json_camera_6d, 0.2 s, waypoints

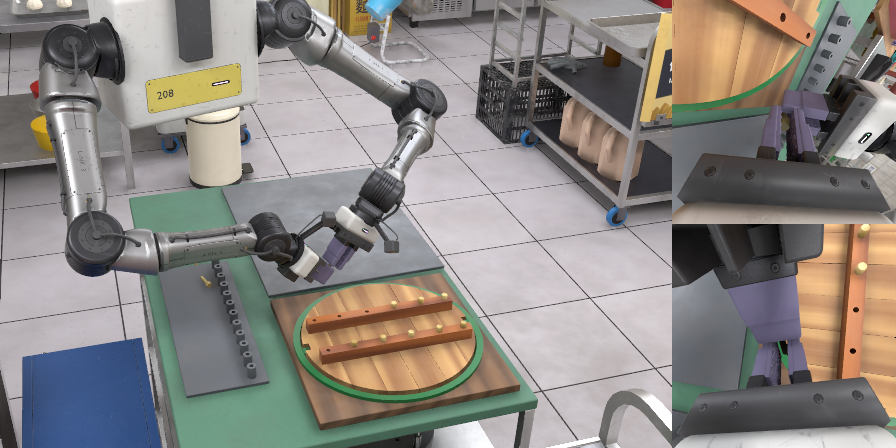R -29 99 1854, 59 43 68, 52 44 -73, 12. L -3 73 1856, -56 82 10, -64 -36 -68, 11. Base. Camera 1982, 1 -86 -51
{"right": {"position": [-0.029, 0.099, 1.854], "rotation": [0.615, -0.788, -0.034, 0.524, 0.440, -0.729], "gripper": 0.012}, "left": {"position": [-0.003, 0.073, 1.856], "rotation": [0.520, 0.443, -0.731, -0.644, -0.360, -0.676], "gripper": 0.011}, "base": [0.000, 0.000, 0.000]}

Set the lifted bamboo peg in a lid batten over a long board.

{"right": {"position": [-0.028, 0.099, 1.854], "rotation": [0.617, -0.787, -0.031, 0.525, 0.440, -0.729], "gripper": 0.017}, "left": {"position": [-0.004, 0.073, 1.856], "rotation": [0.519, 0.443, -0.731, -0.644, -0.359, -0.675], "gripper": 0.000}, "base": [0.000, 0.000, 0.000]}
